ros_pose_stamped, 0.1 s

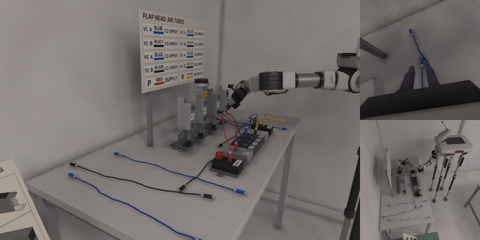R 850 -109 918, 65 -15 -75, -22 -97 1, 28. Base. Camera 297 1303 1300, 50 -82 -28, -85 -52 1
pose: {position: {x: 0.8499, y: -0.1090, z: 0.9178}, orientation: {x: 0.928, y: -0.105, z: 0.354, w: 0.043}}
gripper: {position: 0.0276}
base: {forward: 0.0000, left: 0.0000, turn_left: 0.000}

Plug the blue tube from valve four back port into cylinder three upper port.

pose: {position: {x: 0.8622, y: -0.1139, z: 0.9073}, orientation: {x: 0.929, y: -0.099, z: 0.355, w: 0.041}}
gripper: {position: 0.0226}
